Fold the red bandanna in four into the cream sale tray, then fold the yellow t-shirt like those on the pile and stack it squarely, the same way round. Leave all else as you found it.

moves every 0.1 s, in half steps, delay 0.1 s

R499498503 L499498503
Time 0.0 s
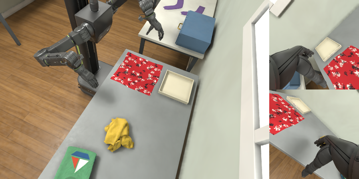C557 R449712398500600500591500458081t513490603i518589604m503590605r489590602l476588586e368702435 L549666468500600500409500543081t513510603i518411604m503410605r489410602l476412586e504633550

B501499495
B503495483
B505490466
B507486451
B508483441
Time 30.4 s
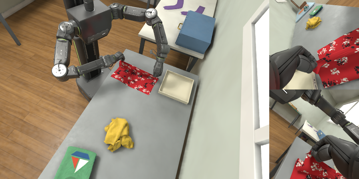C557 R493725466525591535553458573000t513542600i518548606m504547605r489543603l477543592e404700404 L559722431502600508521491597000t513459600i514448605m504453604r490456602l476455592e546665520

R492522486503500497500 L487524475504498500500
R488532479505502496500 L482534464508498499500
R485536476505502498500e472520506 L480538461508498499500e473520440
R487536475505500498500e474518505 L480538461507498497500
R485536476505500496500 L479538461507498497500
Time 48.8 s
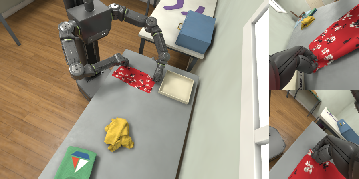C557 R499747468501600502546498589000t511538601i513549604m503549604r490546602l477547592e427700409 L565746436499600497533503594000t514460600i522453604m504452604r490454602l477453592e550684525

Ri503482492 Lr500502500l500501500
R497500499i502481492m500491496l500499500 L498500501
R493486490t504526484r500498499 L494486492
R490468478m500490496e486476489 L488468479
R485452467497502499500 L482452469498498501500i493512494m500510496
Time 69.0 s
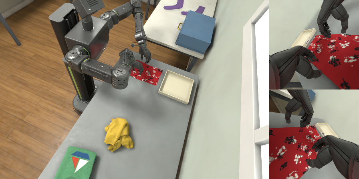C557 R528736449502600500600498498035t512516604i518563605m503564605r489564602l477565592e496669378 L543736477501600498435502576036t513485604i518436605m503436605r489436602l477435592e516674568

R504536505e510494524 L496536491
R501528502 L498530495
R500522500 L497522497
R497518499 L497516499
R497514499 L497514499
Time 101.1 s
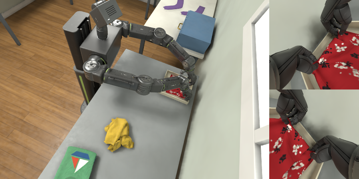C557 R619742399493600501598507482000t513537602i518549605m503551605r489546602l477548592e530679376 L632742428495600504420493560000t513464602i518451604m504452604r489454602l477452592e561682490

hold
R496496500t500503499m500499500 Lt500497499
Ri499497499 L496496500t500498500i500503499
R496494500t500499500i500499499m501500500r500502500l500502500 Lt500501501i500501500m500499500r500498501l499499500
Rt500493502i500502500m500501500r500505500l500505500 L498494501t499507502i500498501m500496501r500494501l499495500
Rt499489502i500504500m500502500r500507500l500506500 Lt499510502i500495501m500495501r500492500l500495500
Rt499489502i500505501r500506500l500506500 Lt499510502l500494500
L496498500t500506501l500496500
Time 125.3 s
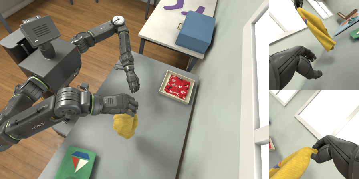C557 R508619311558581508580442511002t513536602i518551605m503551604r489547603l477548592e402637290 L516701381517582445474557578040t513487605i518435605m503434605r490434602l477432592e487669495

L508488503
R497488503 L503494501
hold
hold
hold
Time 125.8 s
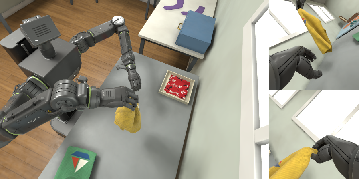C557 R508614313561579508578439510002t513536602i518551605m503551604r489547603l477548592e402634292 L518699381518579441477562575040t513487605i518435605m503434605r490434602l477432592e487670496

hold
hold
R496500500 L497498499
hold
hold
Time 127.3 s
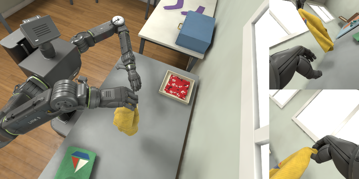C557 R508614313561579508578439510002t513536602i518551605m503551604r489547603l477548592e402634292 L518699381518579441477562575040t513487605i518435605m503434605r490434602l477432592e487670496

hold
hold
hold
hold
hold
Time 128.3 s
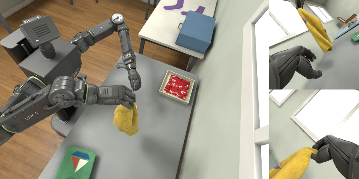C557 R505615316562579503578438505002t513536602i518551605m503551604r489547603l477548592e399633292 L517700383516580442479560577040t513487605i518435605m503434605r490434602l477432592e486667496

R452514539501524497500 L504498538504506500500e477440503
R454516540499526498500e463474514 L502502539505508502500e481472511
R455516542499526498500e470476516 L501504537507510501500e483498516
R454518544499528498500e480482513 L501504537508510503500e485514520
R452518545501528497500e491488510 L501506537508510503500e487520519
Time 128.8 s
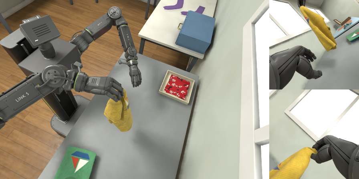C557 R496619323563577492577437491002t512536602i518551605m503551604r489547603l477548592e390628293 L518699390512581443483559579040t513487605i518435605m503434605r490434602l477432592e481657498

R452518545501526497500e498488510 L504504533507508501500e488520518
R452520545501524497500 L503504531504508500500
R453522547500524500500 L502504530504508500500
R454522549500522500500 L502502530504510500500
R454524549500522500500 L503502527503510501500e492516512
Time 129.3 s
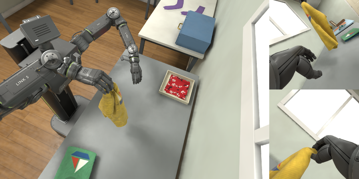C557 R486623333561576481573436477002t512536602i518551605m503551604r489547603l477548592e388625296 L519701397508583445488555582040t513487605i518435605m503434605r490434602l477432592e478660503

R456524548500522500500 L502502525503510501500e494520511
R457526547501522502500 L504502524503508501500e495518509
R458526549499522503500e494454555 L503500523502508499500e495516509
R458528549501522502500e479444571 L503500521502508499500e498514505
R464524542500520500500e471448572 L501500517502508499500e499512503
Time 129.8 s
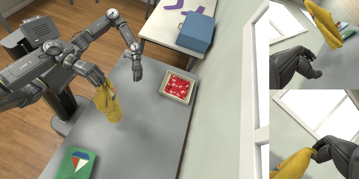C557 R478628343557577471568436466002t512536602i518551605m503551604r489547603l477548592e388618304 L520701402504584446493554584040t513487605i518435605m503434605r490434602l477432592e477664505

R475516527500514500500e479466551 L500500511e501508502
Re490484526
R494502501
hold
hold
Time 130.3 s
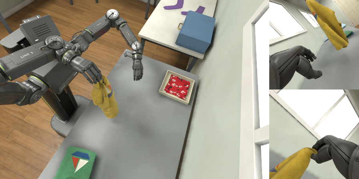C557 R474631347555577467566436460002t512536602i518551605m503551604r489547603l477548592e384612313 L520702404503585447496553584040t513487605i518435605m503434605r490434602l477432592e477666505

hold
hold
hold
hold
hold
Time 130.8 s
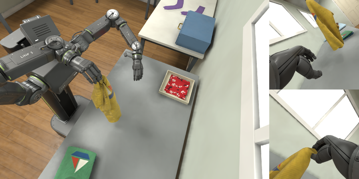C557 R474631347555577467566436460002t512536602i518551605m503551604r489547603l477548592e384612313 L520702404503585447496553584040t513487605i518435605m503434605r490434602l477432592e477666505

R510518498501498502500 L496498500503498501500
R523538498502496504500 L496498502504498500500
R534554498502494504500 L498496501504498500500e500500500
R539558498502494504500 L498498501504496500500e497502503
R543558499503494503500 L498498501504496500500e499506503
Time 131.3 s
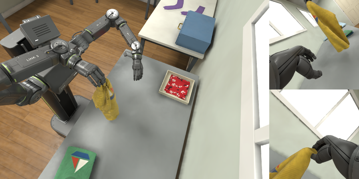C557 R478636347554578468567437461002t512536602i518551605m503551604r489547603l477548592e387612312 L520701404503585448495552585040t513487605i518435605m503434605r490434602l477432592e476665505

R545556498504494505500 L496496500504496500500e499506503
R548554499504494505500 L496496500504496500500
R549552498502494505500 L496496500504496500500
R551550497502494505500 L496496502504498500500
R551548497502494504500e549512502 L496496502505498502500e500502500
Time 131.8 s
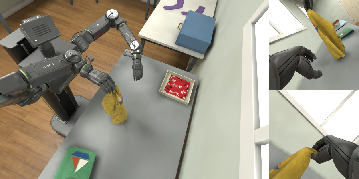C557 R489649347552581472572441463002t512536602i518551605m503551604r489547603l477548592e397614312 L520701405504587451492549587040t513487605i518435605m503434605r490434602l477432592e476666506

R551548497503494503500e547514503 L496496502505498502500e500502500
R551548497503494503500 L496496500504496500500e500502500
R551550497503494503500 L496496500504496500500e500502500
R549552498502494504500 L496496500504496500500e500502500
R549552498502494504500 L496496502504496500500e500502500
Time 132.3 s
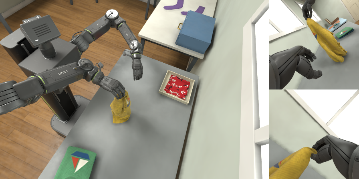C557 R500659346551583476575444465002t512536602i518551605m503551604r489547603l477548592e407617312 L520701405504589454490546588040t513487605i518435605m503434605r490434602l477432592e476666506

R548552499502494504500 L496498502504498500500e502502499
R548554499501494502500 L496496500504498500500e502500499
R545554498501494502500 L496496500504498500500e502502499
R547556497501494502500 L496496500504496500500e500500500
R545554498501494502500 L496496500504496500500e500500500
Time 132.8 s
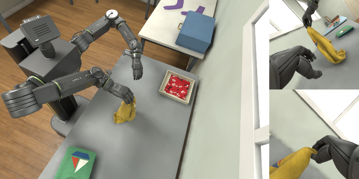C557 R511671346550584479578446468002t512536602i518551605m503551604r489547603l477548592e418622312 L520700406505590457488543589040t513487605i518435605m503434605r490434602l477432592e476667507

R545554498503494501500 L496498500504496500500e503500497
R546554500503492501500 L497496499504498500500e502500499
R546556500502492504500 L498496501505498502500e504504498
R545556498502494504500 L498496501505496502500
R545556498501494502500 L496498502505496502500
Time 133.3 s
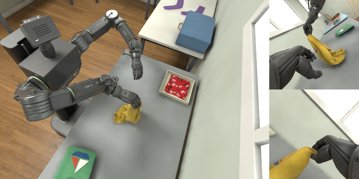C557 R521683346549585482580448471002t512536602i518551605m503551604r489547603l477548592e427629313 L520700406505592460485540590040t513487605i518435605m503434605r490434602l477432592e476667506

R545556498501494502500 L496498500504496500500
R546556500501492502500 L496496500506498499500
R545556498 L496496500506498499500e504504498
R543556499503494501500 L496496500504496500500
R543556499502494499500e540564496 L496498502504496500500
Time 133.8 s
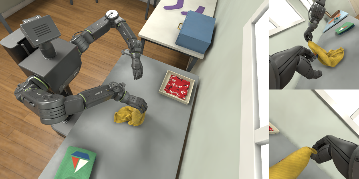C557 R531695346548586484583450474002t512536602i518551605m503551604r489547603l477548592e436637313 L520700406506593464483536592040t513487605i518435605m503434605r490434602l477432592e476667506

R544556500e540578491 L496496502504496500500
R545556498499494498500e537584490
R545556498e534586494 L496496500504498500500
R545556498498494496500e531584497 L496498500504496500500
R543556499 L496496500504496500500
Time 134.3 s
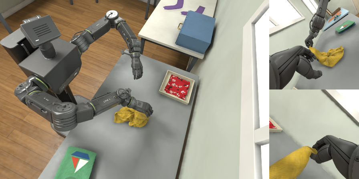C557 R541706346548587486583450477002t513536602i518551605m503551604r489547603l477548592e444652312 L519700407506594467481534592040t513487605i518435605m503434605r490434602l477432592e476668506

R543556499500496496500 L496496500504496500500
R543556499501496497500e528568518 L496496500504498500500
R543558499501494497500e522572516 L496498500505498502500
R543558499e523572523 L497498499505496502500
R542558497499496498500 L497498499504496500500
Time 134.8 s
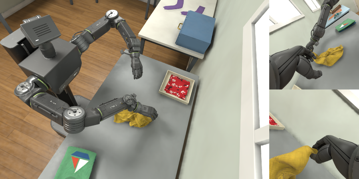C557 R551719346550586488584449480002t513536602i518551605m503551604r489547603l477548592e449666315 L519699407506595470478530593040t513487605i518435605m503434605r490434602l477432592e476666506

R543556499498496496500 L496496502504496500500
R543556499498496496500 L496496502504498500500
R544556500501494497500 L496496502504498500500
R541554499501494497500 L497496499504496500500
R528538499
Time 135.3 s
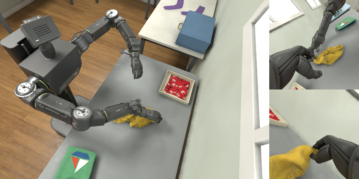C557 R561731345551585489584448483002t513536602i518551605m503551604r489547603l477548592e454679321 L519699407506596473476527593040t513487605i518435605m503434605r490434602l477432592e476666506

hold
L496498500502500499500
R499498498
hold
hold
hold
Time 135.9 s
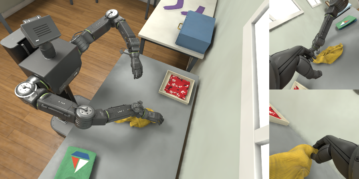C557 R564735345552585490583447484002t513536602i518551605m503551604r489547603l477548592e455684326 L519699408507597475475526593040t513487605i518435605m503434605r490434602l477432592e476665506

hold
hold
R497496497
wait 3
R499504498
R503510497t501503499i499495499m500499500r500501500l500502500
R507514495t500494501i500501500m500502501r500506500l500506500
R508514494t500490502i500502500m500503501r500507500l500507500
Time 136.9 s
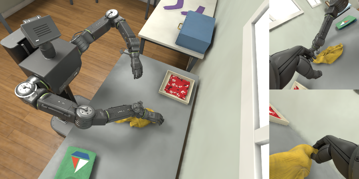C557 R564735345552585490583447484003t513536602i518551605m503551604r489547603l477548592e455685326 L519699408507597475475526593040t513487605i518435605m503434605r490434602l477432592e476665506

R507512495t500484502i500509500m500508501r501507499l501508500
R507508495t500492501i500503500m500502500r500503500l500503500
R507502495t500492500i500506500m500506500r500507500l500507500e502520514
R505496496t500498500i500501500m500501500r500504500l500503500e500518511
R503488497t500493500i500507500m500507500r500508500l500508500e500512504
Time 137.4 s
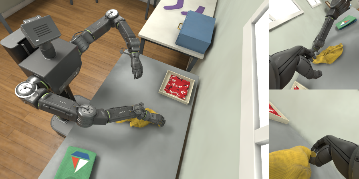C557 R566738344552585490583447484022t513522604i518556605m503556605r490555602l477557592e456688329 L519699408507597475475526593040t513487605i518435605m503434605r490434602l477432592e476665506

R501480497t500498500i500502500m500502500r500502500l500502500e501504502
R499472498t500493500i500507500m500507500r500507500l500507500
R496462495501500502500t500498500i500502500m500502500r500502500l500502499
R484444483502498510500t500493500i500507500m500507500r500507500l500507499
R471428469503498521500t500498500i500501500m500501500r500502500l500502500
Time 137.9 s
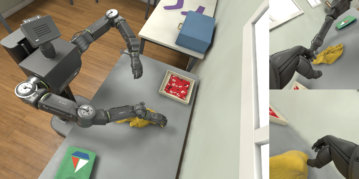C557 R567734343552585490584447484036t512515604i518564605m503564605r490564602l477566592e456688328 L519699408507597475475526593040t513487605i518435605m503434605r490434602l477432592e476665506

R459426461505496531500t500493500i500506500m500506500r500507500l500507500
R448432457506494534500t500492500i500507500m500507500r500508500
R443444455506492533500i500507500r500507500e470428448
R438454453504492529500
R434464450503492527500
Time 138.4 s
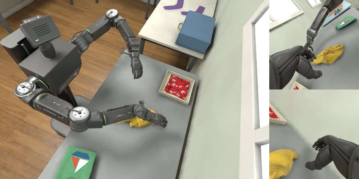C557 R559721336535593494592464485053t512507604i518572605m503572606r490573602l477573592e452673317 L519699408507597475475526593040t513487605i518435605m503434605r490434602l477432592e476665506

R431470447503492527500
R426474447503492527500
R424476446502492525500
R419480444502492525500
R416482443502492525500e448478446
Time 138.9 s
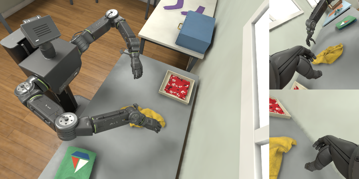C557 R545715326518598497598482490055t512505604i518573605m503573605r490574602l477573592e443665305 L519699407507597475475526593040t513487605i518435605m503434605r490434602l477432592e476665506

R412488440502492525500e447480449
R415492441502494525500
R436496458502496519500
R464498477
hold
